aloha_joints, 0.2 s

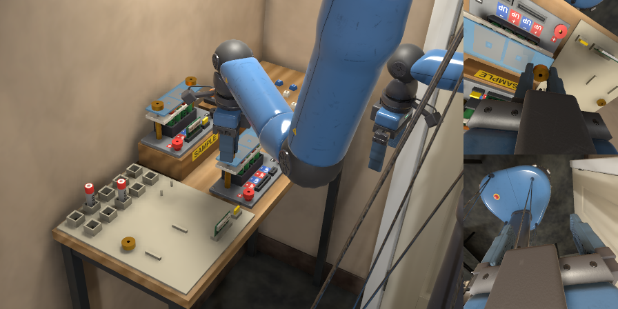R joints 1 -47 129 0 -82 -1, 151 -216 98, 0 0 -100, 0 -100 0, 94. L joints -32 7 92 0 -98 -128, 420 0 108, 1 -1 -100, -34 94 -1, 25. Torso joints 833. Base. Camera -169 864 876, 45 -67 -60, -82 -58 3
[-0.566, 0.120, 1.599, -0.001, -1.706, -2.234, 0.27, 0.010, -0.818, 2.252, 0.000, -1.434, -0.009, 1.00, 0.833, 0.000, 0.000, 0.000]

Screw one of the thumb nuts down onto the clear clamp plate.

[-0.567, 0.123, 1.591, -0.003, -1.706, -2.713, 0.43, 0.012, -0.817, 2.252, 0.000, -1.435, -0.011, 1.00, 0.833, 0.000, 0.000, 0.000]
